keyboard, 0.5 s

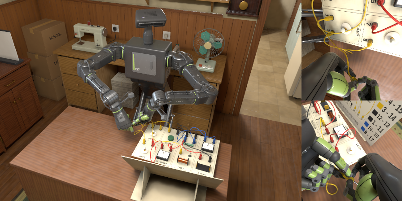R -98 917 1038, 25 84 48, 33 39 -86, 1, tips 21 34 106, 19 56 107, 6 45 63, -10 43 56, -22 42 51. L -77 899 1039, -86 47 -20, -30 -78 -55, 0, tips 15 -37 124, 16 -58 126, 6 -44 64, -10 -41 57, -21 -40 52. Base. Camera 1827, 1 58 82, 100 -1 0

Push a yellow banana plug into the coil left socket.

R> z6 thumb -2 -17 8 index -2 13 5 L> middle 0 -1 -1 ring -1 -2 -2 little 0 -1 0
